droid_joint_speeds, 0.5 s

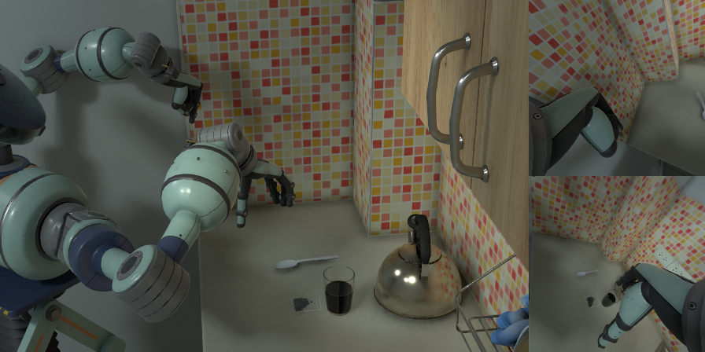R joints 63 118 -28 131 108 -73 27, 320 -427 299, 2 0 -100, 100 -4 2, 96, tips 15 -9 124, 21 102 125, 4 102 125, -12 102 122. L joints 118 12 -81 91 79 -97 78, 520 -46 336, 2 0 -100, -100 0 -2, 0, tips 22 -44 81, 17 -48 125, 6 -43 75, -10 -40 66. Torso joints 369. Camera -754 -1363 1065, 68 59 -44, 64 -77 -4

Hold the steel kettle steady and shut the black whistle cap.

[-0.37, -0.19, -0.16, -0.02, -1.00, 0.32, 0.72, 0.42, 0.000, 0.035, 0.001, 0.000, -0.035, 0.001, 0.000, -0.036, 0.000, 0.000, -0.036, 0.000, -0.04, -0.11, -0.09, 0.12, -0.28, 0.11, 0.21, 1.00, -0.002, 0.000, 0.000, 0.000, 0.000, 0.000, 0.000, 0.000, 0.000, 0.000, 0.000, 0.000, 0.000]
